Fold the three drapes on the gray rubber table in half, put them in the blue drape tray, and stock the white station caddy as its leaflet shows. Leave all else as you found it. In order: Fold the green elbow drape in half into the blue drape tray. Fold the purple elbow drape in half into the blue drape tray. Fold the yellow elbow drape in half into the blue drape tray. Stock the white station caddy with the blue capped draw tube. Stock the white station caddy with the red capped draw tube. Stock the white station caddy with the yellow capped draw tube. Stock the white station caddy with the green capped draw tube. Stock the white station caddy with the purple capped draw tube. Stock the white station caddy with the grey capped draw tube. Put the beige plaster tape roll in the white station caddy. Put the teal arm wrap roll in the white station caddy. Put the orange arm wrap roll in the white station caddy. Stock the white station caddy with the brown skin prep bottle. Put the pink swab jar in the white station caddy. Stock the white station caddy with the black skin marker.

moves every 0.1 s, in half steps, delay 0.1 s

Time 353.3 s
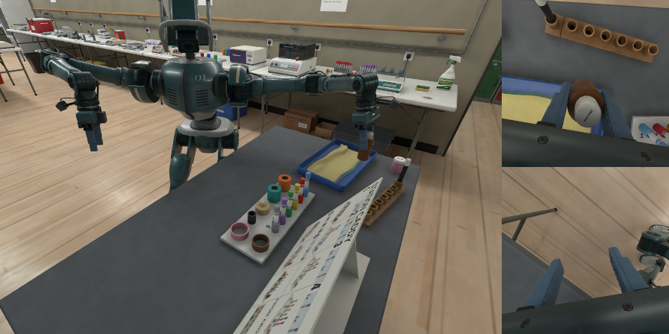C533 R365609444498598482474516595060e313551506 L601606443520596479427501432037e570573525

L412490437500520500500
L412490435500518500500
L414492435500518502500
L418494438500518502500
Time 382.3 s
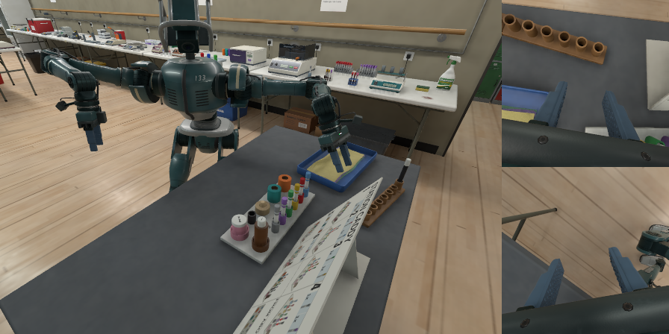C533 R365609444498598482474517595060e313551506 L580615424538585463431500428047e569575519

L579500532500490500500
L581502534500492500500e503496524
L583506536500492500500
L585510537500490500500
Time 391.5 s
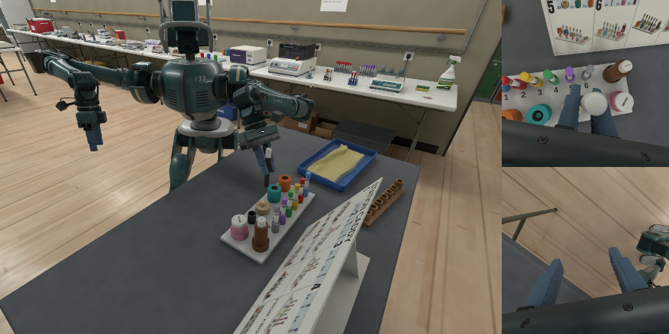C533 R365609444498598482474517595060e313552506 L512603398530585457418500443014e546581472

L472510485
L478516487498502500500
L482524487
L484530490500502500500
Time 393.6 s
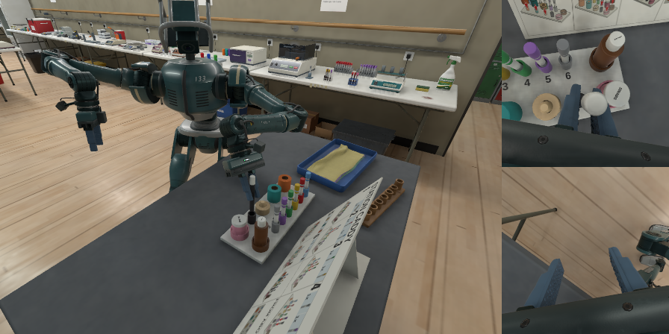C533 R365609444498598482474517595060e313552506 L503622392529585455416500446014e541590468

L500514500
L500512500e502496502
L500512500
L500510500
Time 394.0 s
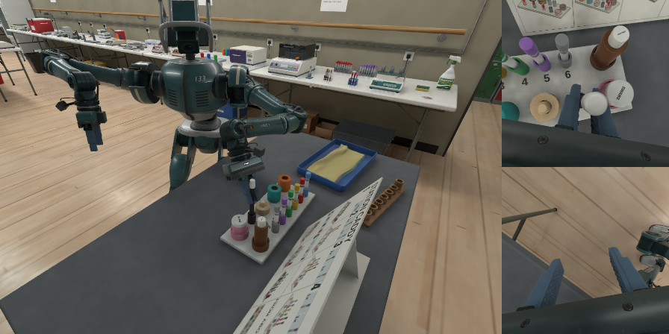C533 R365609444498598482474517595060e313551506 L502625392529585455416500446014e541590468

L500512500
L500512500
L500514500
L500516500
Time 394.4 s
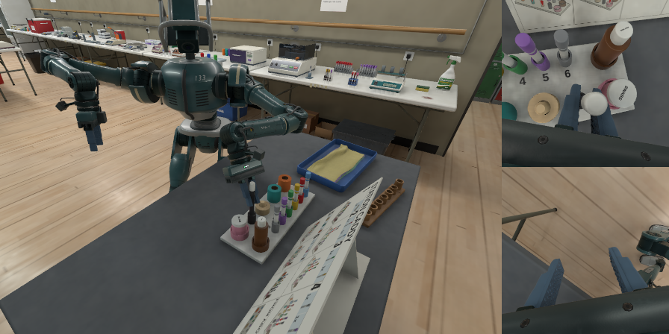C533 R365609444498598482474517595060e313551506 L502628392529585455416500446014e541591469

L500516500
L500516500
L500516500
L500514500
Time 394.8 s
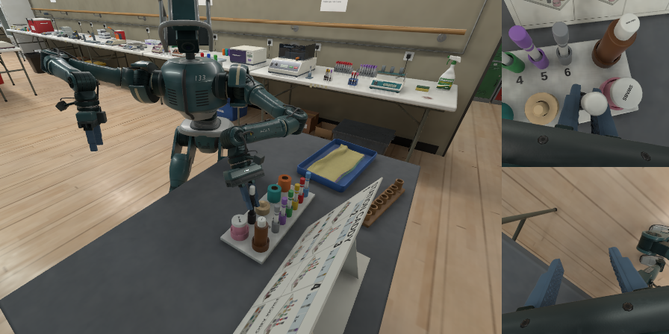C533 R365609444498598482474517595060e313551506 L502631392529585455416500446014e541592469

L500510500
L500506500
L500504500
hold
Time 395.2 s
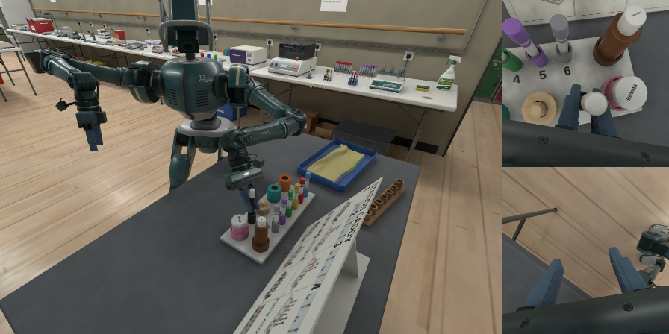C533 R365609444498598482474517595060e313551506 L502634392529585455416500446014e541593469

hold
L500502500500500500514
hold
hold
hold
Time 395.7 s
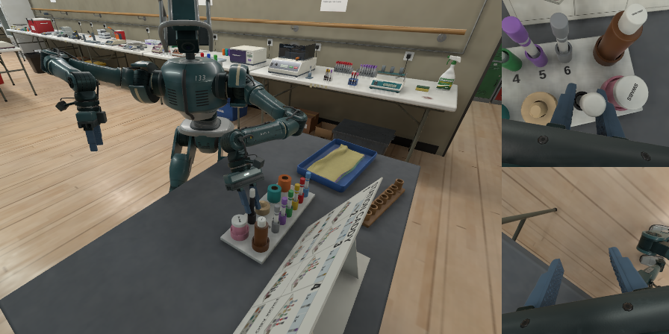C533 R365609444498598482474517595060e313551506 L502634392529585455416500446028e541594469

hold
hold
L500498500
hold
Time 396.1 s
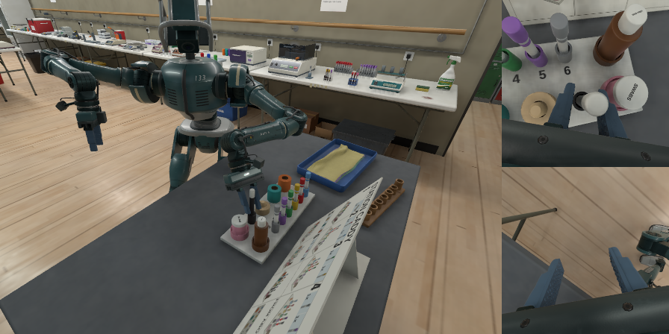C533 R365609444498598482474517595060e313551506 L502634392529585455416500446028e541594469

L500494502
L498490504
L494484508500500500504
L492478514
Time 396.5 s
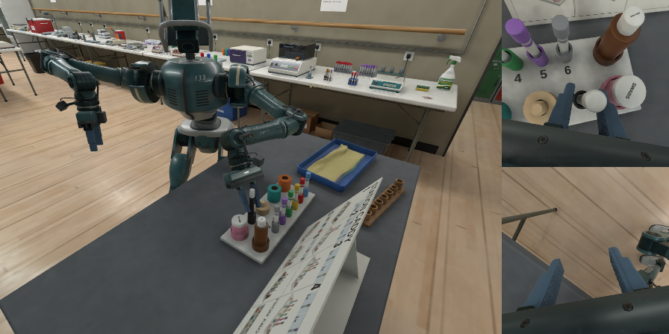C533 R365609444498598482474517595060e313551506 L502632393529585455416500446028e541593469

L489474518
L487474520
L485476520502500500507
L485476522
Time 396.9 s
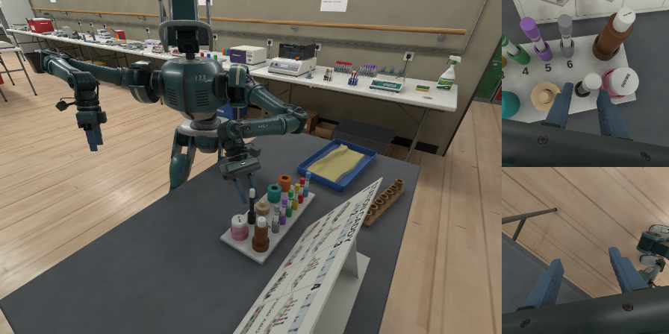C533 R365609444498598482474517595060e313551506 L500627397529585455416500446036e541592469

L483476526500500500505
L483476532
L483478534500500500506
L483482532
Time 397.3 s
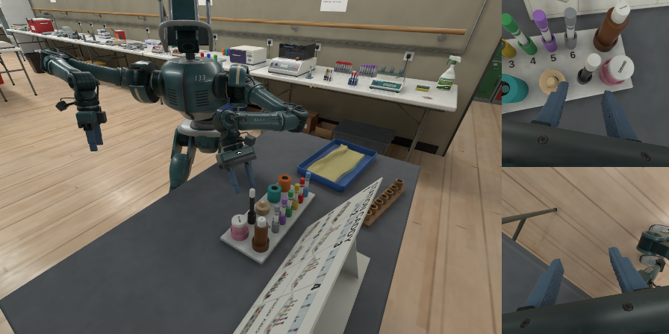C533 R365609444498598482474517595060e313551506 L496621403529585455416500446048e542590469

L485486534502500500506
L487488536e504494502
L489490540502498502505e508486504
L491492544504498504500e512476506
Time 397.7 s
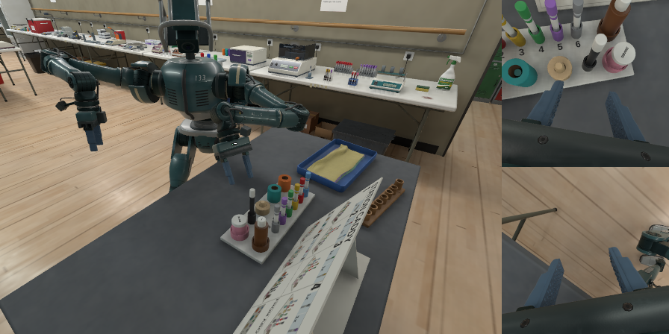C533 R365609444498598482474517595060e313551506 L493618411529585456416500446060e542589470

L491492548506500504506e514474508
L493492550506500504500e514478510
L495494548508498504506e516474510
L497496546508498504500e514472510
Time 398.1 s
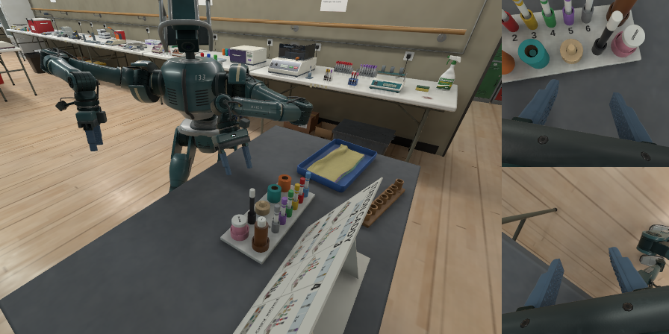C533 R365609444498598482474517595060e313551506 L491616422526587459416500445071e545584471

L497496542506498504506e512478510
L497496536506498504500e510474508
L497498528506500502506e510480508
L499498518504500502500e506490506
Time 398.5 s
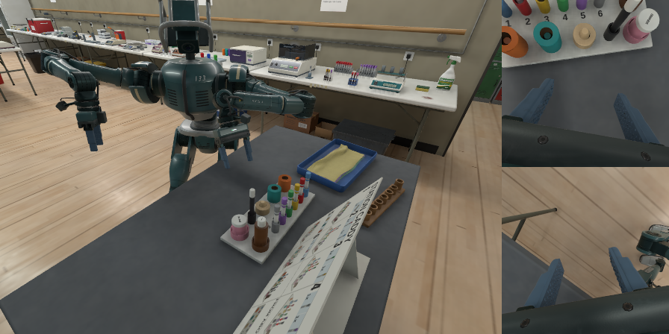C533 R365609444498598482474516595060e313551506 L491615431524590464417500444084e548578474

L500500510
hold
hold
L500500500
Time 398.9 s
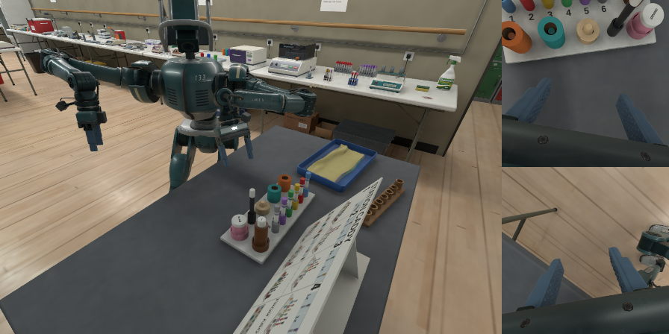C533 R365609444498598482474517595060e313551506 L491615432524590465417500444085e549577475

hold
hold
hold
hold
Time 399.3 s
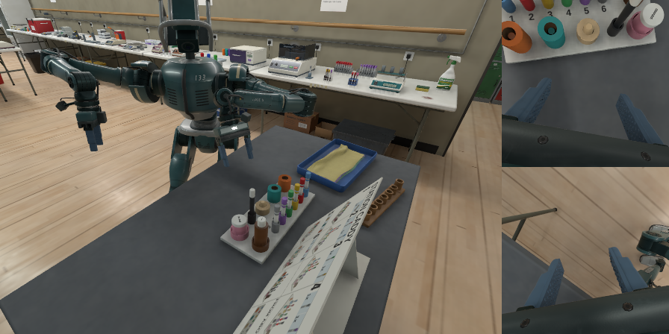C533 R365609444498598482474517595060e313551506 L491615432524590465417500444085e549577475

hold
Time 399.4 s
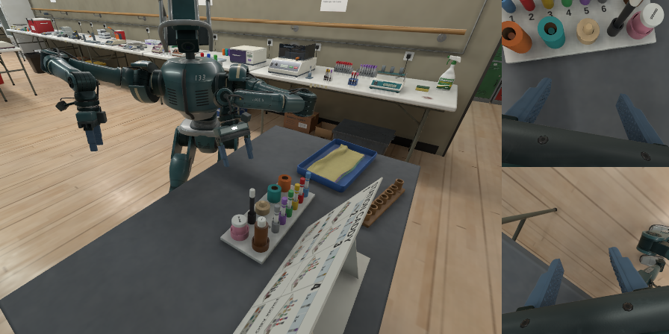C533 R365609444498598482474517595060e313551506 L491615432524590465417500444085e549577475

hold
hold
hold
hold
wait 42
done
